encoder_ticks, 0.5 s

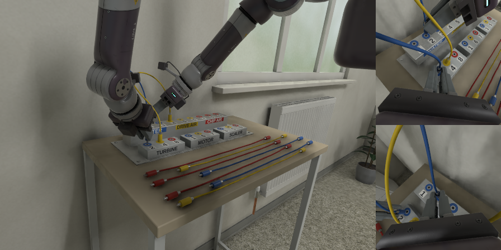R joints -24 87 4 50 100 18 61, 634 141 89, 46 54 -71, 76 -65 -1, 11. L joints 22 76 10 81 90 44 17, 534 215 67, 41 -58 -71, -82 -57 -1, 11. Torso joints 893. Base. Camera 10 507 284, 73 -62 -30, -63 -78 6
1776,3036,2095,2618,3185,2256,2745,11,2298,2908,2166,2970,3077,2543,2246,11,893,0,0,2048

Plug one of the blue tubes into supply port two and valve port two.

1777,3127,2019,2590,3057,2250,2875,0,2296,2931,2164,2945,3081,2541,2245,0,892,0,0,2048
